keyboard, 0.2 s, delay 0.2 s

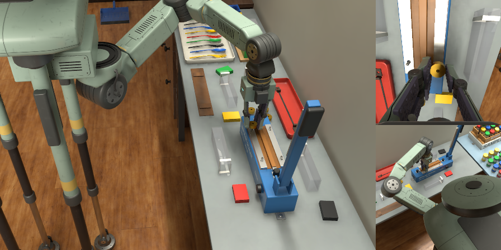R 196 805 946, 0 100 0, -99 0 -16, 23. Base. Camera 921, 0 66 76, 100 -1 0

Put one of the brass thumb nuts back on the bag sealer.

> f7 x9
